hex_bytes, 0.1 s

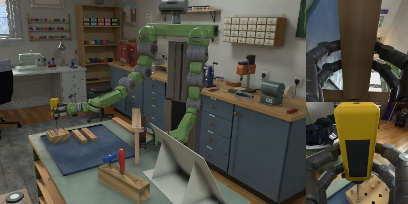R -592 535 1624, -98 18 10, 10 -1 100, 34, tips 18 -24 145, 18 26 146, -18 26 146, -18 -24 145. L -79 649 1487, -100 3 -9, -2 -100 -1, 42, tips 17 30 144, 18 -28 144, -18 -29 144, -18 30 145. Base. Camera 747, 0 28 96, 100 -2 0

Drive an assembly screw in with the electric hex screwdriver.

7EB803807800800800D87800800800800800800800800800800800800800800800800800800C80800800800800800800800800800800800800800800800
